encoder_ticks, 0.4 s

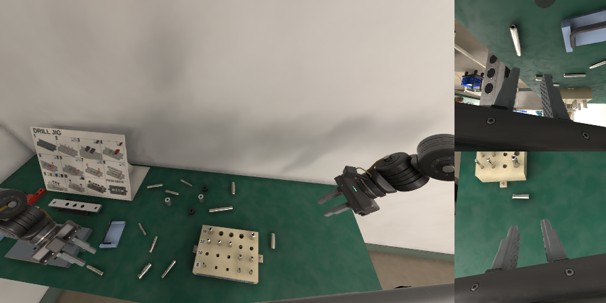R joints 91 80 -107 127 -52 15 -133, 350 -330 210, 0 57 -82, 100 0 0, 30. L joints 58 71 -92 87 -68 33 153, 306 444 72, -32 -60 -74, 81 -58 12, 30. Torso joints 849. Base. Camera 129 -6 725, 68 -5 -73, -8 -100 0
3082,2963,831,3497,1459,2219,535,30,2707,2855,996,3033,1273,2425,3784,30,849,0,0,2048

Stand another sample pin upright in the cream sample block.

3082,2963,831,3497,1459,2219,534,30,2712,2858,986,2887,1218,2467,3778,30,849,0,0,2048
